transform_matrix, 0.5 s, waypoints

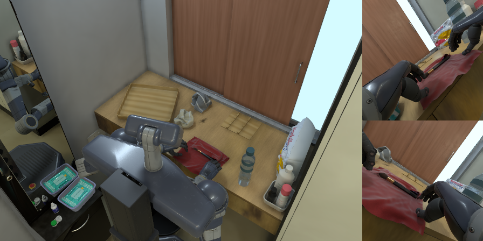R 443 -6 822, 62 7 -78, 79 -3 62, 27, tips 15 27 124, 21 70 126, 4 69 125, -13 70 121, -28 72 109. L 447 184 821, 49 -39 -78, -68 39 -62, 25, tips 15 -28 124, 21 -68 125, 4 -69 125, -13 -69 122, -27 -71 109. Base. Camera -453 -498 2235, 55 43 -72, 60 -80 -1
right matrix: -0.019 0.787 0.616 0.443 0.997 -0.027 0.066 -0.006 0.069 0.616 -0.785 0.822; gripper: 0.027; thumb: 0.015 0.027 0.124; index: 0.021 0.070 0.126; middle: 0.004 0.069 0.125; ring: -0.013 0.070 0.121; little: -0.028 0.072 0.109
left matrix: -0.542 -0.684 0.489 0.447 -0.837 0.387 -0.387 0.184 0.075 -0.619 -0.782 0.821; gripper: 0.025; thumb: 0.015 -0.028 0.124; index: 0.021 -0.068 0.125; middle: 0.004 -0.069 0.125; ring: -0.013 -0.069 0.122; little: -0.027 -0.071 0.109
base: 0.000 0.000 0.000

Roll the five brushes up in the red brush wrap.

right matrix: -0.020 0.788 0.616 0.433 0.997 -0.026 0.066 -0.006 0.069 0.615 -0.785 0.821; gripper: 0.035; thumb: 0.014 0.019 0.125; index: 0.021 0.069 0.125
left matrix: -0.543 -0.684 0.487 0.434 -0.837 0.388 -0.387 0.185 0.076 -0.618 -0.782 0.821; gripper: 0.032; thumb: 0.015 -0.022 0.125; index: 0.022 -0.068 0.125; little: -0.028 -0.070 0.109
